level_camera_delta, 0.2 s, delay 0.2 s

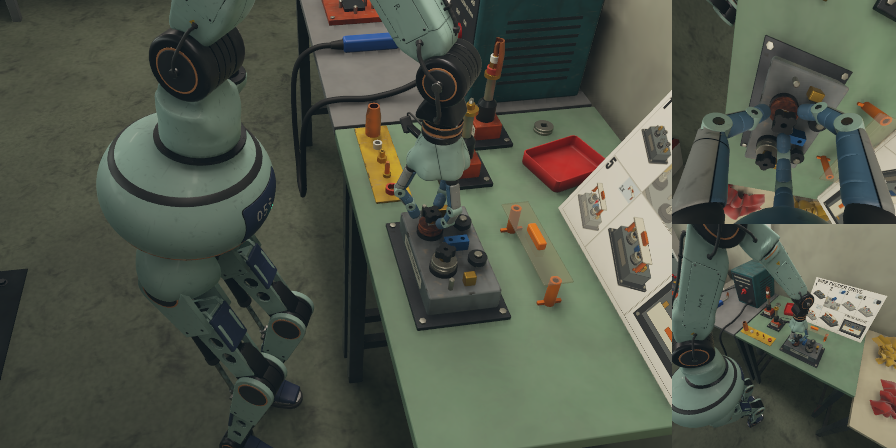R 153 730 818, 0 100 -1, 100 0 -3, 37, tips 0 -26 147, 23 13 147, -23 13 147. Base. Camera 828, 0 68 73, 100 0 0

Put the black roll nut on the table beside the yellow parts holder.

R500500500500607499499t500501500i500500500m500500500
